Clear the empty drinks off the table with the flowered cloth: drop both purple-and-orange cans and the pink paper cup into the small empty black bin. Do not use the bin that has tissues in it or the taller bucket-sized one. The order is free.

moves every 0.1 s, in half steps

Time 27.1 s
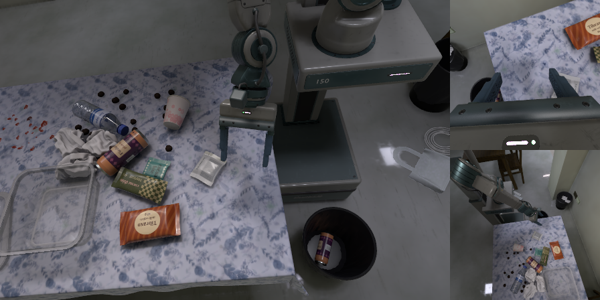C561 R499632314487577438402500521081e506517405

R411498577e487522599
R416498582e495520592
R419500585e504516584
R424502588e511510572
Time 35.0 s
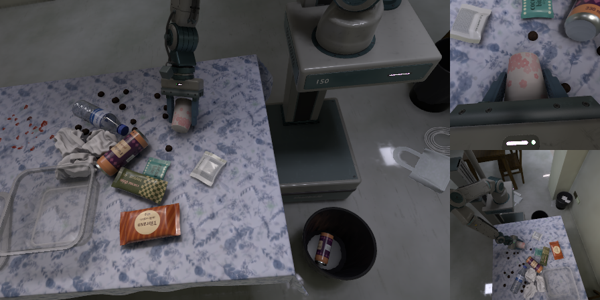C561 R454659362486578438402500522060e494541438

hold
hold
hold
R500500500500500500497
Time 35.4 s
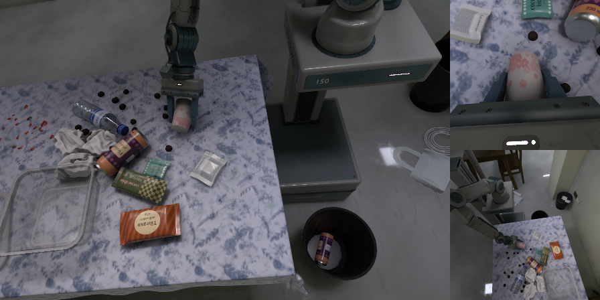C561 R453659362486578438402500522057e494541438

R500500500500500500496
hold
hold
R500484500
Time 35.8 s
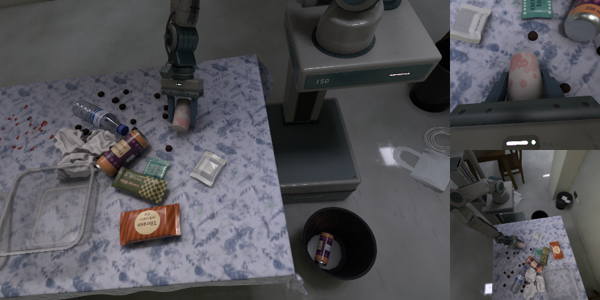C561 R453659362486578438402500522054e494541438

R500466500
R501442498500500500497
R503428497500500500496
R514422492
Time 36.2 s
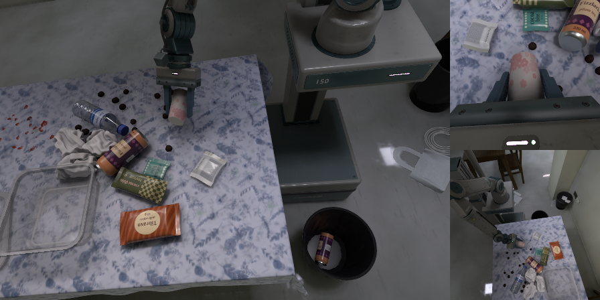C561 R454648362486578438402500522052e499531434

R525426485500500500500e550436478
R528442482
R527462485
R516482492
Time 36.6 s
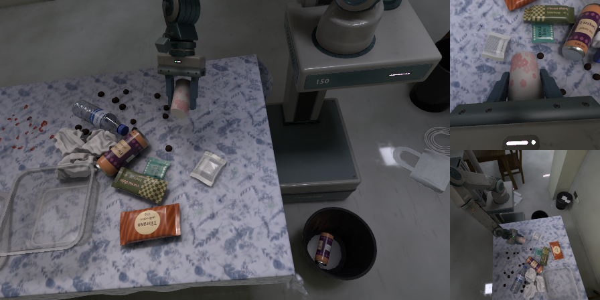C561 R459636358486578438402500522051e508521430

hold
hold
R500502500
R503500497
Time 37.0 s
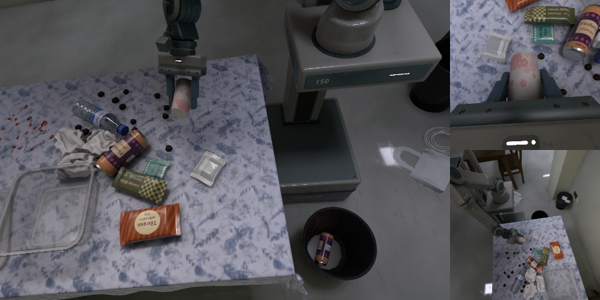C561 R460636358486578438402500522051e508520430

R511498487
R523494471
R540490448
R554486430
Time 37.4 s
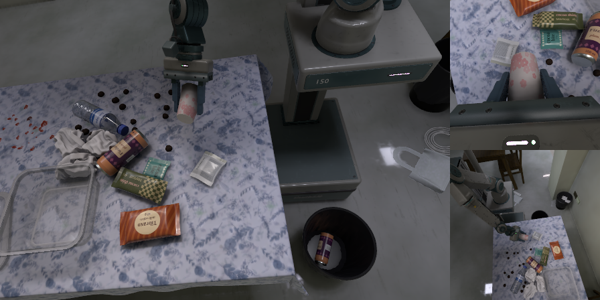C561 R466634351486578438402500522051e509519429

R567486416
R574488412
R578490411
R580492413
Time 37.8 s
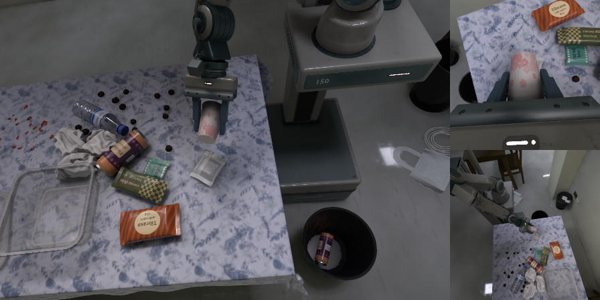C561 R481632333486578439402500522051e506522429

R583496416e445558502
R586498419e441560480
R589502423e441558458
R594508425e442558439
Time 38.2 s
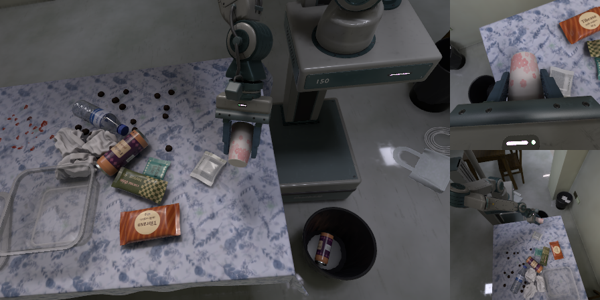C561 R499632317486578439402500522051e494533425

R598514433
R600518439498500501500
R604524446
R603532452
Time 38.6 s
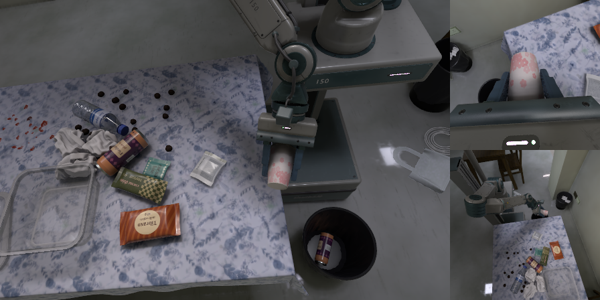C561 R520636305486577438402500522051e485545407

R605540460500498500500e478564378
R604544464e487570373
R602552471e499576370
R599560476e513580368
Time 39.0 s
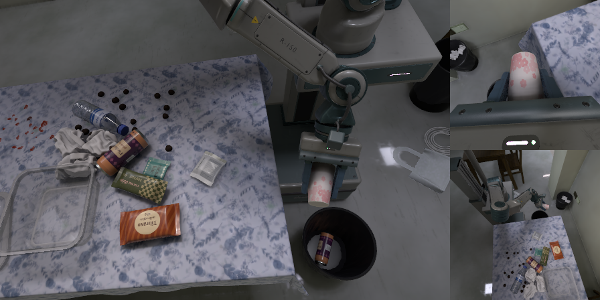C561 R541646298486577438402500521051e482559381

R596568481e522586372
R591572484e534592379
R586580488e541596390
R578586492e545600405
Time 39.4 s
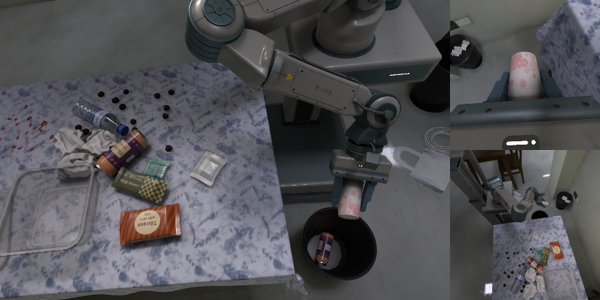C561 R557659296486577438402500521051e488577356

R573592493e547602419
R566598493e551602433
R559602495e550600447
R551604497e549594460
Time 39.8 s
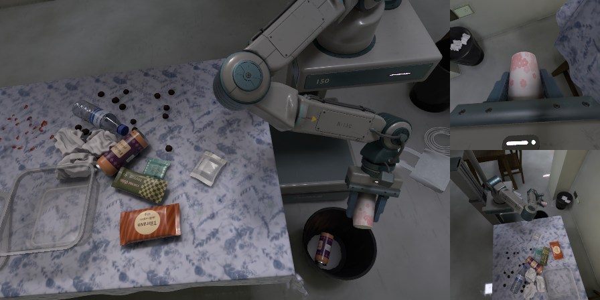C561 R571679294486578438402500521051e499598341

R545610498e551586466
R539610498498498501500e562554455
R533614500e588508427
R529614499e625472403
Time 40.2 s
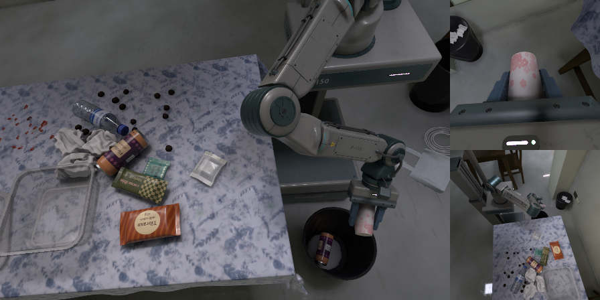C561 R579702294486577438402499521051e513610331

R522612496e650466402
R517612495e656490424
R512614497e646518449
R508616500e633540471
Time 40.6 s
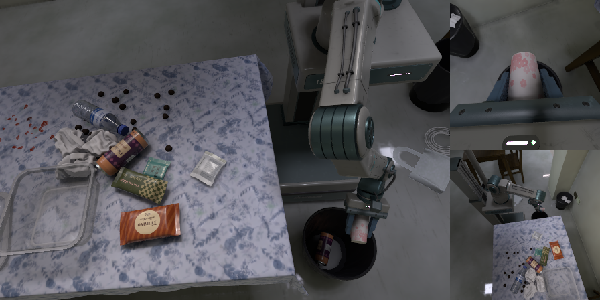C561 R583729293486577437402499520051e543608315

R504616501499500498500e615560490
R502616501e595570506
R502616501e580586520
R502616501e564590531
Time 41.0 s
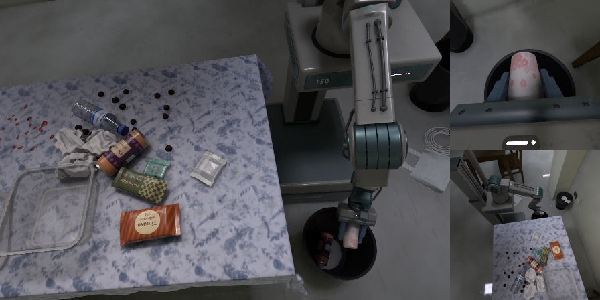C561 R584753294487576437402500520051e564623316

R501610502e568586538
R499600502e577578542
R500576500e570560537
R502552499e549542530
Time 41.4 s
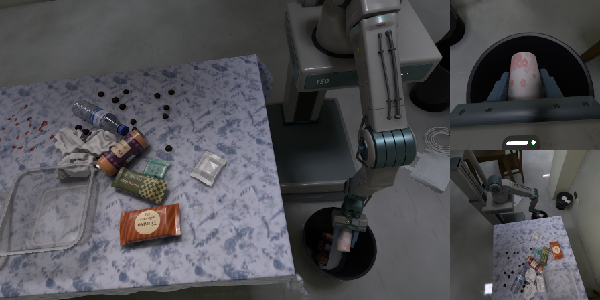C561 R583772294487576437402500520051e578639324

R502524499e525520516
R501508502
hold
hold
R500500500500500500523
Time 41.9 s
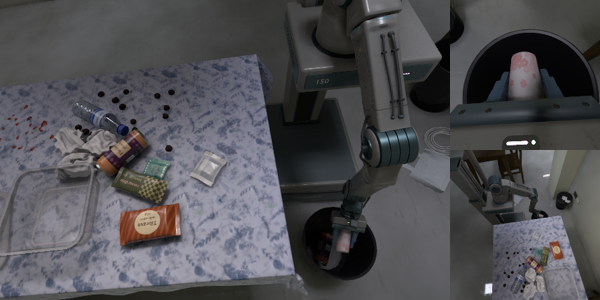C561 R584774294487577437402500520051e581641326

hold
hold
hold
hold
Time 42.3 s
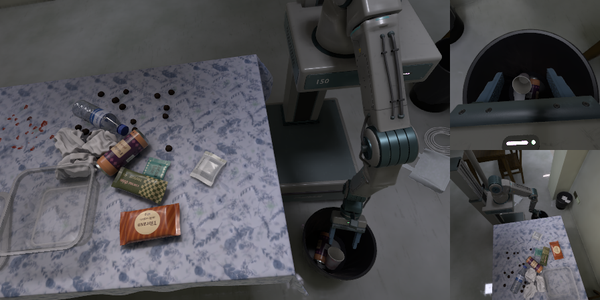C561 R584774294487577437402500520074e581641326

hold
hold
hold
hold
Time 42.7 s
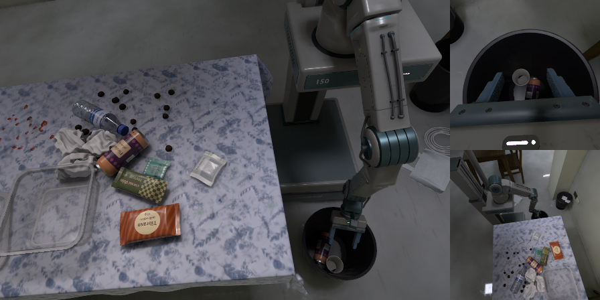C561 R584774294487577437402500520074e581641326

R501480502e516480490
R499458502e529456478
R496428501
R492410502501502502500
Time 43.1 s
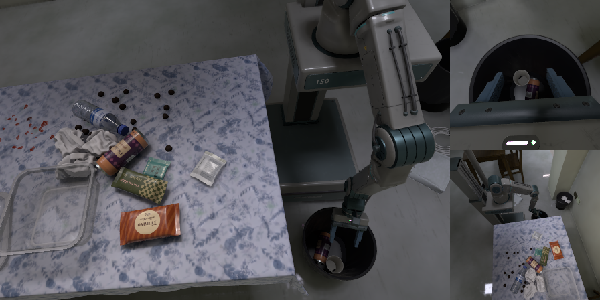C561 R583766294487577437402500520074e585634322

R485392500499504502500
R484384500498506501500
R480380501498508501500
R478382502496510501500
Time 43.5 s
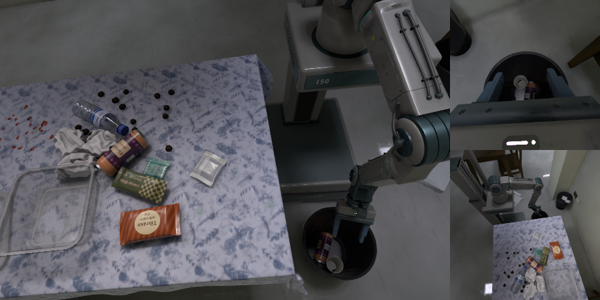C561 R580743294484576437403500524074e585612314

R476382502496512501500
R471382501496512501500e479392485
R469382502498512501500
R468384502498512501500
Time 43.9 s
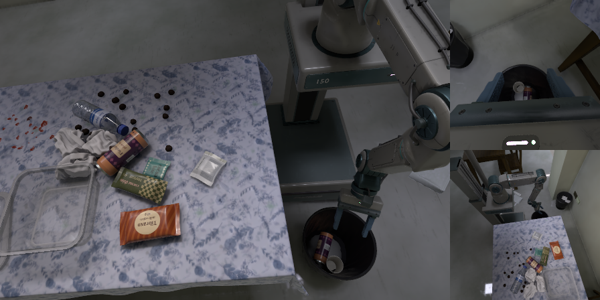C561 R575719295479574437405500531074e581590311

R466384503496514501500
R464384503497514503500e466388511
R462384504497514503500e461388518
R460384504496514501497
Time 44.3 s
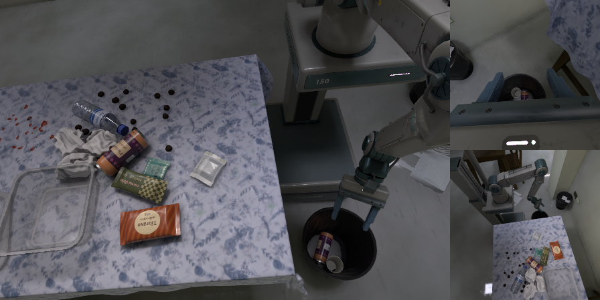C561 R568695296472573437408500540074e575567313

R456386505496514501500
R450390507499514502500
R444392509499514502500
R442394509499516502500
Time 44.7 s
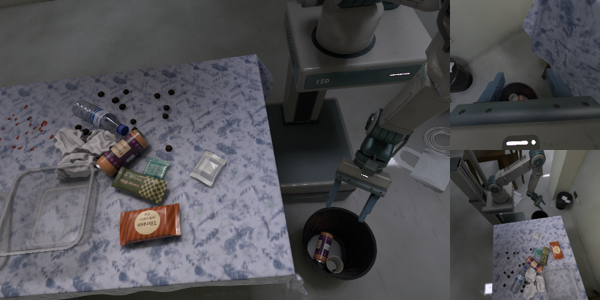C561 R558672297466571439413500549071e570543322

R437398511496516501500
R431402512496514501500
R423406514499514502500
R417412516499514502500
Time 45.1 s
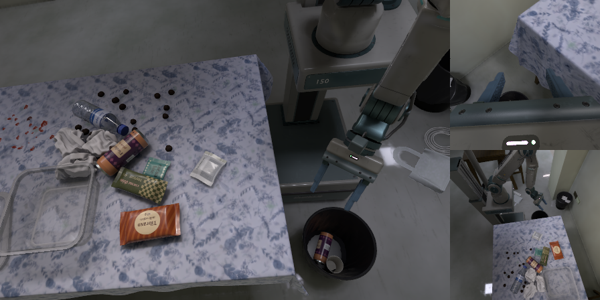C561 R544652299459570442418500558071e564523337

R411420517500512500500
R402428522500512500500
R397438525500512500500
R394450530501510502500
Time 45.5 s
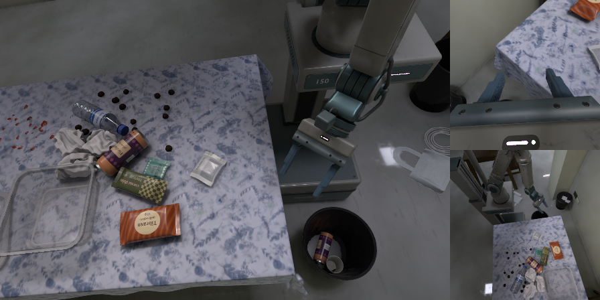C561 R525637304454570445424500564071e556510354

R390462531501510502500
R389472534500510500500
R403482532e441494544
R419492532500504500500e424500549
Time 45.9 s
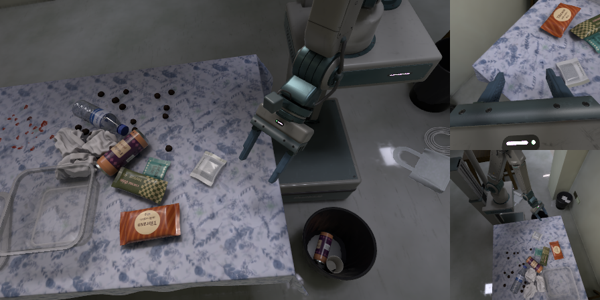C561 R503631310451570448427500569071e547506364

R429498529e415504555
R431498527e411510563
R433500528500502500500e413512571
R433500530e419516575
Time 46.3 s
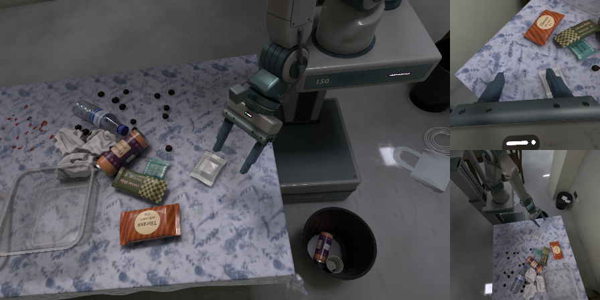C561 R490630315450570449428500570071e529507377

R430500533e423520583
R421500539e421526593
R411498546e426530602
R403500555e434536609
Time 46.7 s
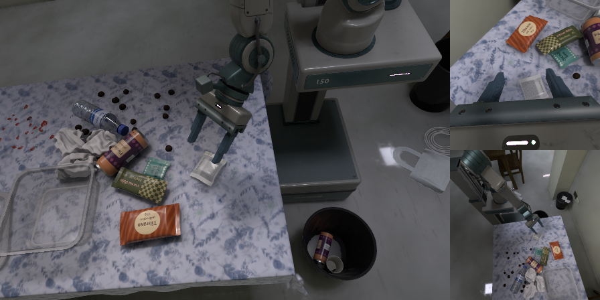C561 R473630323450570449429500570071e514512395

R398500560e444542608
R395504563e451544604
R395506565501500502500e459546594
R399512564e464548582
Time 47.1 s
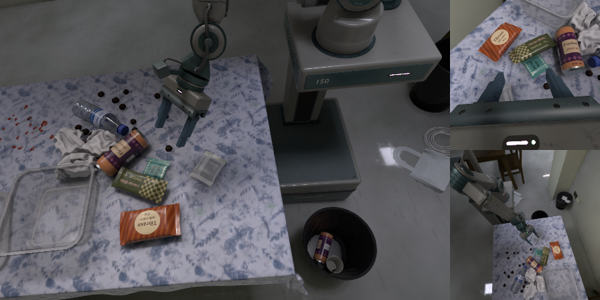C561 R452631335450570449429500570071e503521415

R401514565e469552577
R407516562e471554570
R416518557e475552560
R435516544e482540542
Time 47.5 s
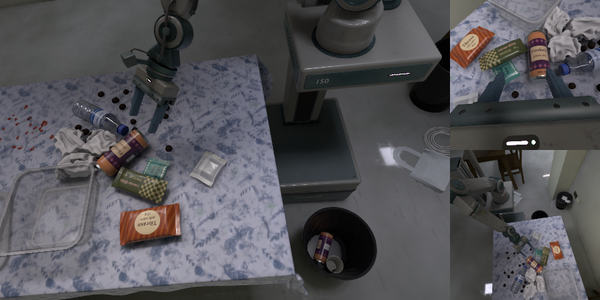C561 R432634347449570449429499570071e497531429

R456510528e488528526
R479504514
hold
R500500500
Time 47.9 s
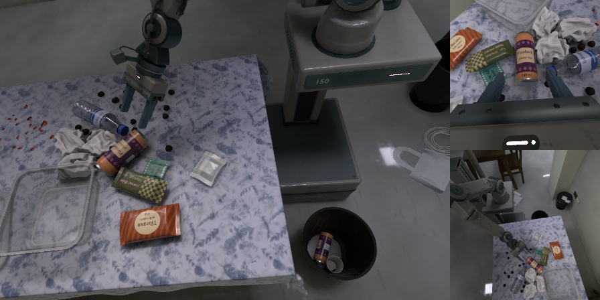C561 R426635351449569449429499570071e496535433

hold
R499502498500500500497
R495512495500500500496
R489526489e478532504
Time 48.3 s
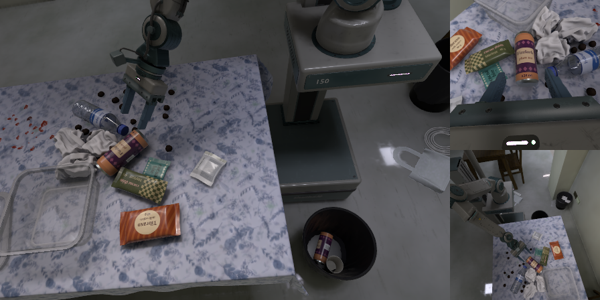C561 R426637350449569449429499570067e495536433

R481546482e464556505
R475560478498502499500e456578507
R473568476e458584507
R477564477e462584506
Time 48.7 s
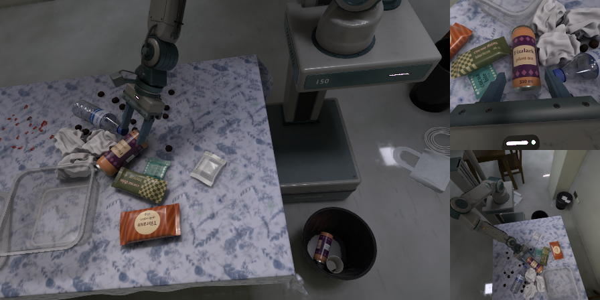C561 R421647346450569449429501571067e487550434

R483552484e472568503
R489540489e481548499
R490530492e488530495
R494522493e490524494
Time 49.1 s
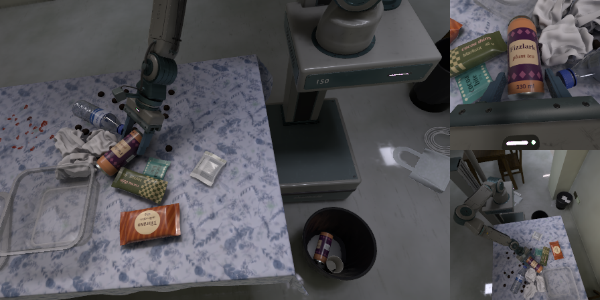C561 R418657343449569449429500571067e483560433

R497512495e495512497
Re498506501
hold
R500498500500500500497
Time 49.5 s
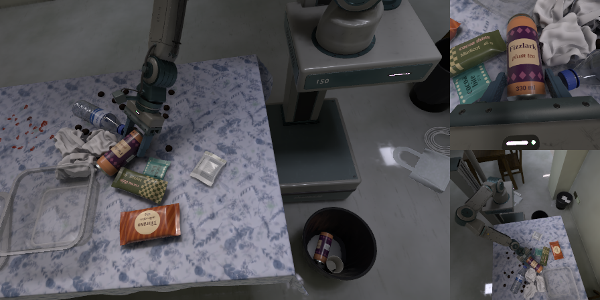C561 R418658343449569449429501571065e482562433

R500500500500500500496
R500500500
R500500500500500500497
hold
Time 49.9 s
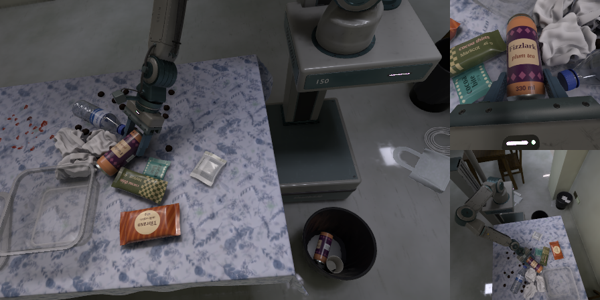C561 R418658343449569449429500571060e482562433

R500498500500500500497
hold
R500500500500500500497
hold
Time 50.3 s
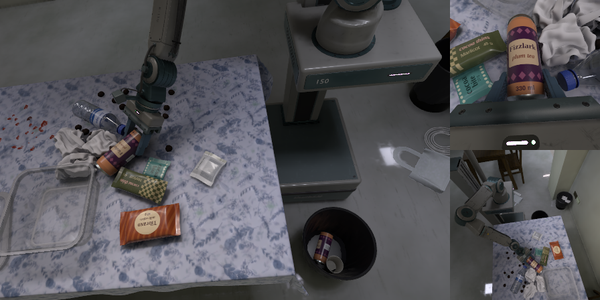C561 R418658343449569449429500571056e482562433

hold
R502498501
R505484505
R508468508
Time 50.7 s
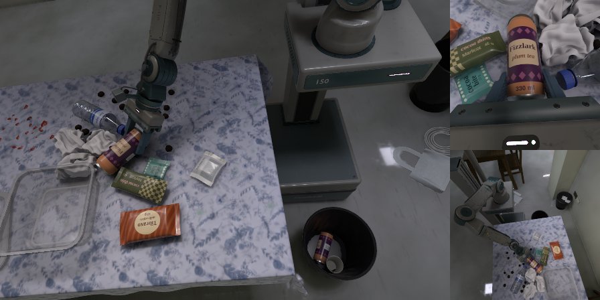C561 R419656344449569449429500571055e482561433

R514444513
R521428517
R531420515
R541426506
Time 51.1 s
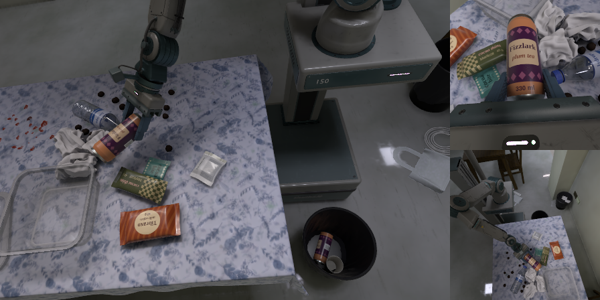C561 R423644346449569449429500571055e489548435

R541444498
R533462493
R519482495
hold
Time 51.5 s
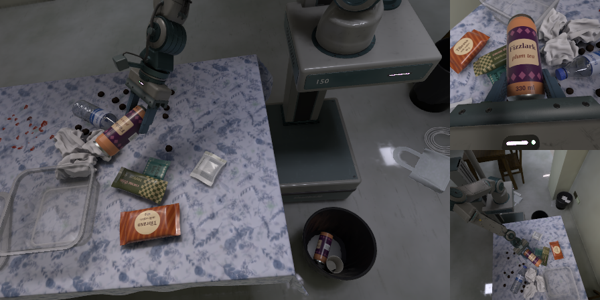C561 R430635346449569449429500571055e494539435

hold
hold
R514498490
R531494477
R553488459500498500500
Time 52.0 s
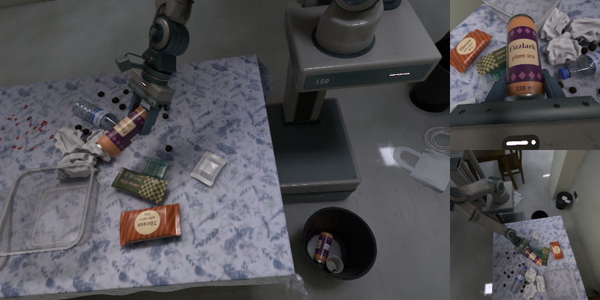C561 R432635344449569449429501571055e494538435

R573484446e499494488
R588484435500496500500
R596486433500496500500
R598490433500496500500
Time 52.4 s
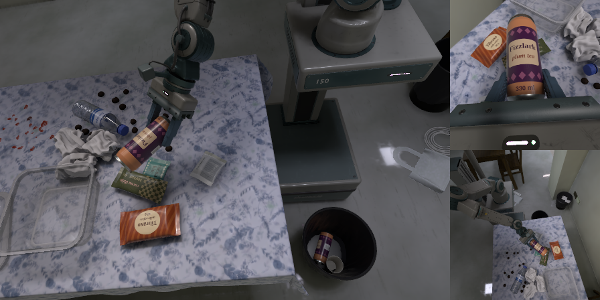C561 R449632332450569448428500569055e494537431

R600492432500496500500
R603494436500494500500e487502452
R604498439500494500500e486504446
R607500443500494500500e484506440
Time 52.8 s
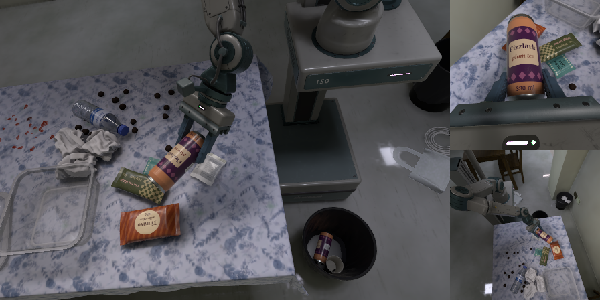C561 R470630319452569446425500567055e491537421

R607500445500494500500e486506431
R611500450500494500500e489506426
R612500454500494500500e494506421
R613504460500494500500e496508414
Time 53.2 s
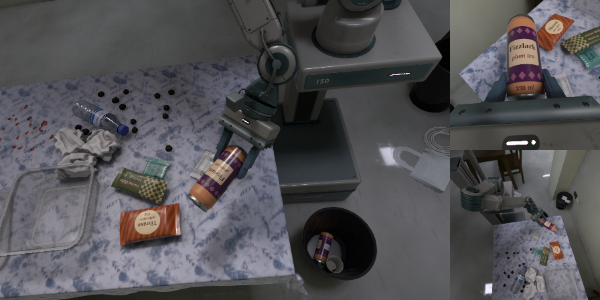C561 R493630309454569444423500563055e489538406

R615508465499494498500e499512409
R617514471499494498500e501518401
R616520476500494500500e504528391
R615530482500494500500e508540382
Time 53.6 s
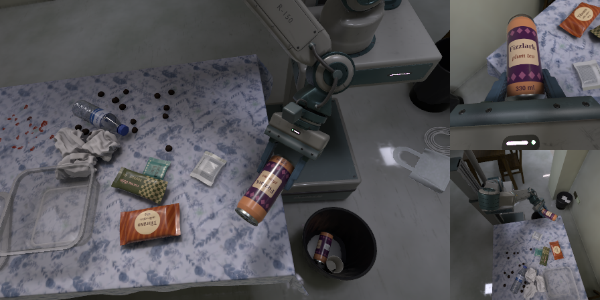C561 R516633303457569442420500560055e489541386

R614540486500492500500e515548378
R609550490500492500500e523560374
R606558495502494499500e532572371
R599568499501494498500e538582378
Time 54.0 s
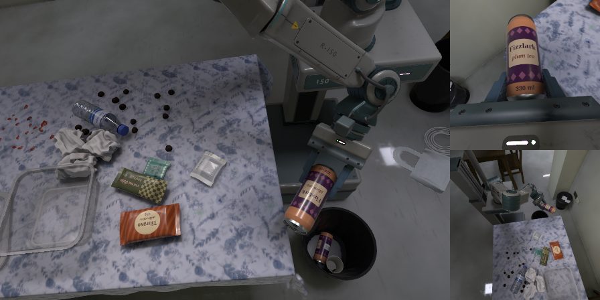C561 R536641301459569441418500557055e493553360

R593576500501494498500e543588387
R585584502503494497500e551596397
R580590504504494499500e551602410
R572596506504494499500e554600422
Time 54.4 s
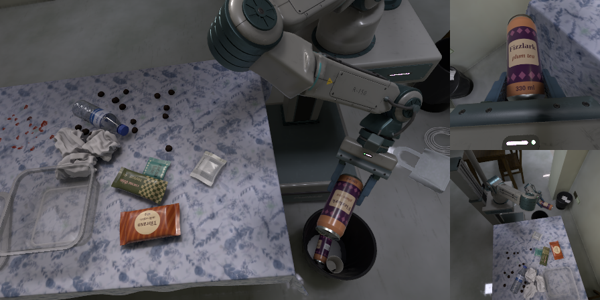C561 R557659301463571440415500553055e503572338

R566602505503494497500e555598436
R559604505503494497500e551596449
R551610505505496497500e545600465
R545610505505496497500e543592474
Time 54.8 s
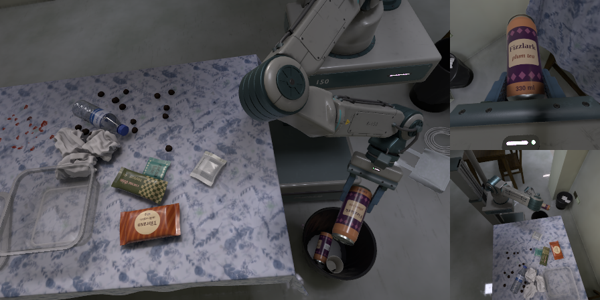C561 R569681303466573441413500550055e514593327

R538612504505494497500e546582479
R535616505505494497500e559564474
R530616504505496497500e574542466
R526616504505496497500e591530461
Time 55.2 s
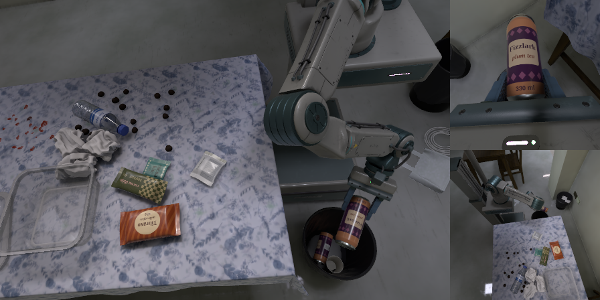C561 R577705304469576443412500547055e526607322

R524616504e602530463
R522616505505498497500e610534469
R521616503e614536476
R519616503505500497500e614542486
